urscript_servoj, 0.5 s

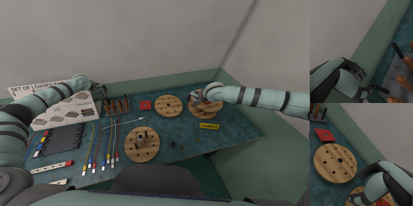R joints 69 64 -83 105 65 -51 68, 509 -198 172, 0 0 -100, 94 34 0, 42, tips 13 12 105, 20 66 105, 6 67 106. L joints 52 61 -60 66 84 -46 28, 597 401 136, 0 -1 -100, -100 6 0, 24, tips 13 -21 104, 20 -58 105, 6 -57 105. Torso joints 384. Base. Head 3 49. Camera 81 5 662, 65 3 -76, 5 -100 0
servoj([1.1989, 1.1180, -1.4422, 1.8370, 1.1308, -0.8984, 1.1835]) # right
rq_move(121) # right
set_thumb([0.013, 0.012, 0.105]) # right
set_index([0.020, 0.066, 0.105]) # right
set_middle([0.006, 0.067, 0.106]) # right
servoj([0.9092, 1.0653, -1.0452, 1.1577, 1.4658, -0.7959, 0.4854]) # left
rq_move(179) # left
set_thumb([0.013, -0.021, 0.104]) # left
set_index([0.020, -0.058, 0.105]) # left
set_middle([0.006, -0.057, 0.105]) # left
set_torso([0.384])
set_base([0.000, 0.000, 0.0000])
set_head([0.0518, 0.8482])

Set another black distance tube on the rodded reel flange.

servoj([1.1991, 1.1171, -1.4424, 1.8353, 1.1318, -0.8978, 1.1822]) # right
rq_move(120) # right
set_thumb([0.013, 0.011, 0.105]) # right
set_index([0.020, 0.067, 0.105]) # right
servoj([0.8920, 1.0387, -1.0492, 1.1316, 1.4387, -0.7644, 0.4747]) # left
set_index([0.020, -0.057, 0.105]) # left
set_base([0.000, 0.000, -0.0001])
